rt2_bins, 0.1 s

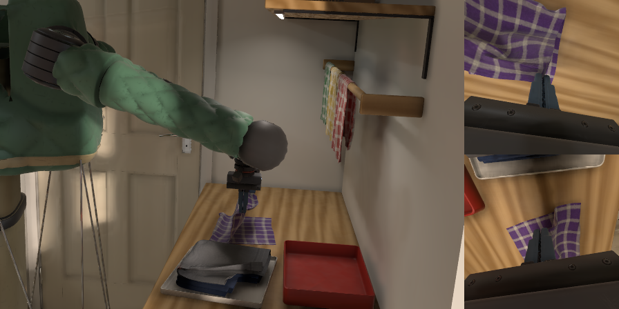R 631 47 929, 0 0 -100, -96 27 0, 2. L 714 263 928, 0 0 -100, 27 96 0, 2. Base. Camera 251 -1641 1529, 19 95 -23, 98 -18 5

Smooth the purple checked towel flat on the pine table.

0 126 130 137 128 128 128 255 120 132 136 128 128 128 255 128 128 128
